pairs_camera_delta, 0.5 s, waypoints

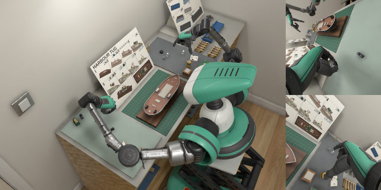R 242 -286 1504, -1 64 77, -83 -43 35, 72, tips 15 -12 123, 15 105 124, 6 44 74, -9 40 66, -21 39 60. L -188 92 1347, -12 45 88, -91 31 -29, 7, tips 15 -32 124, 15 -63 126, 7 -45 63, -10 -43 56, -22 -42 51. Base. Camera 1155, 0 -64 -77

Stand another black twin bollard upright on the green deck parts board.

R: position x=+0 y=+0 z=+0 grip=-1 thumb thumb_x=+0 thumb_y=+0 thumb_z=+0 index index_x=+0 index_y=+0 index_z=+1 middle middle_x=+0 middle_y=+0 middle_z=+1 ring ring_x=+0 ring_y=+0 ring_z=+0 little little_x=+0 little_y=+0 little_z=+0 | L: position x=-14 y=+7 z=-17 rotation rx=-0.1 ry=-17.0 rz=-20.2 grip=-7 thumb thumb_x=+1 thumb_y=-6 thumb_z=-1 index index_x=+1 index_y=+7 index_z=-1 middle middle_x=+0 middle_y=+1 middle_z=+2 ring ring_x=+0 ring_y=+1 ring_z=+2 little little_x=+1 little_y=+1 little_z=+1 | base forward=+0 left=+0 turn_left=+0.0
